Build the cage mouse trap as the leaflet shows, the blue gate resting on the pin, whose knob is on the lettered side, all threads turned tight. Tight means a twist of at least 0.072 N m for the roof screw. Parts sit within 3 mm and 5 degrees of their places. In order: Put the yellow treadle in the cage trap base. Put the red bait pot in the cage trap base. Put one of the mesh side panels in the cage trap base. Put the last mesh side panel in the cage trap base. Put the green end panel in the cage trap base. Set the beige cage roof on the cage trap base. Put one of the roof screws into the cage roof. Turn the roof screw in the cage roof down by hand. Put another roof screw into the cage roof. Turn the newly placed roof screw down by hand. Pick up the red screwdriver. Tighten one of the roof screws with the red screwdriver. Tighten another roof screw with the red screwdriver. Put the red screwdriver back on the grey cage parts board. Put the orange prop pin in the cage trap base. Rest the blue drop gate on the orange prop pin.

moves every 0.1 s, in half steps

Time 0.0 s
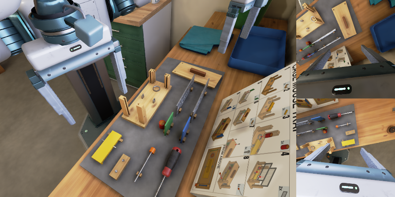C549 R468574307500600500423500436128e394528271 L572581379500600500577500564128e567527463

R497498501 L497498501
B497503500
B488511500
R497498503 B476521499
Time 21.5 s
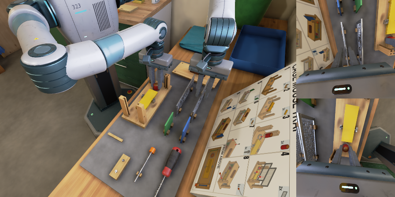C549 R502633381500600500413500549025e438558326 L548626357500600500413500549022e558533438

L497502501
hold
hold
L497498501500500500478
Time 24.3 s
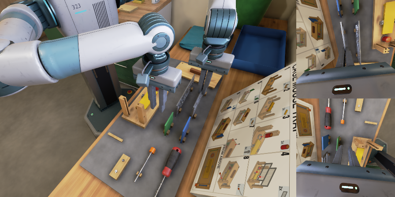C549 R503612329500600501413500549022e419549315 L547617357501600500413501549004e558528440

R497542374 L413392519e474430505
R498540413 L385412523e468434498
L363434525e465442486
R499512482 L351460522e459454473
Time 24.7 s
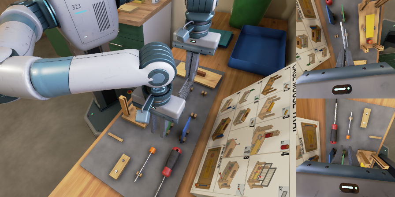C549 R503617312500600501413500549022e418553314 L533603359501600499413501549004e553516441

R499502497 L347482516e454466458
L360500504e453480446
L386514489e456494443
L422518484
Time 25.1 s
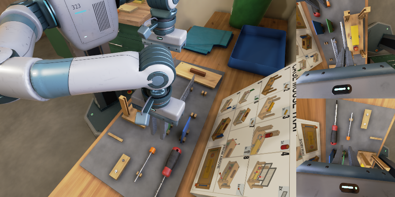C549 R503618311500600500413500549022e417553314 L507600361501600500413501549004e545510433

hold
hold
hold
L499498504
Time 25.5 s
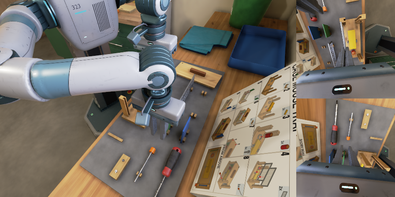C549 R503618311500600500413500549022e418553314 L502602359501600500413501549004e543511430

hold
hold
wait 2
R500498504 L501498503
hold
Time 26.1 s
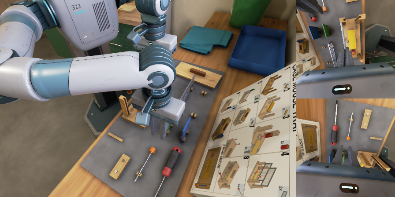C549 R503618311500600500413500549022e417553314 L502602359501600500413501549004e543511430

hold
L498504499499500502500
L494510498
L494514498
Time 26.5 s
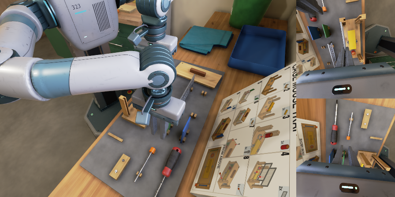C549 R503618311500600500413500549022e418553315 L502603359500600500413500549004e543512430

L496514499
hold
R499498502 L499504502
hold
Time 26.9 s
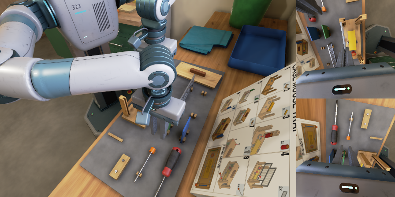C549 R503618311500600500413500549022e418553315 L502605358500600500413500549004e543513429

hold
hold
L499524502
L499550502
L499576502
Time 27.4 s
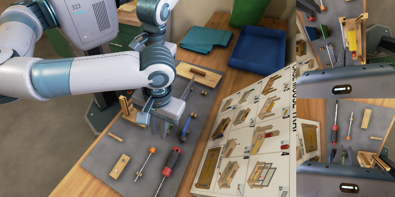C549 R503618311500600500413500549022e418553315 L502610358500600500413500549004e544514428

L499582502
L499572502
L499554504e502532484
L499532504e500518489
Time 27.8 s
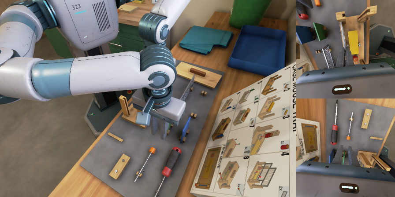C549 R503618311500600500413500549022e418553315 L502621358500600500413500549004e545521425

L499514502500500500514
hold
hold
hold
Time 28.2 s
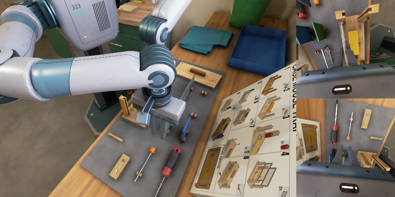C549 R503618311500600500413500549022e418553315 L502623358500600500413500549018e545522424

hold
hold
L499494502
L499476502
L501456503
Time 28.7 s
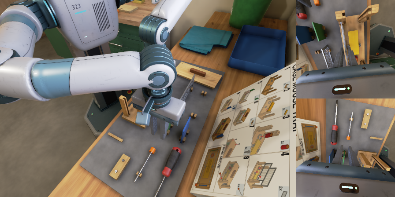C549 R503618311500600500413500549022e418553315 L502622358500600500413500549018e545521425

L515446506
L537450510
L572464518
L605480523500500500504
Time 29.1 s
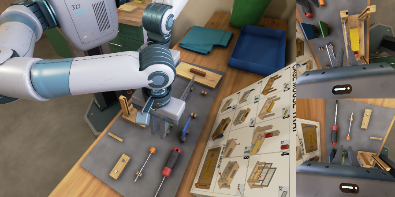C549 R503618311500600500413500549022e418553315 L505615359500600500413500549018e547518430

L631498529e555518567
L634512530
L614524527
L584530521
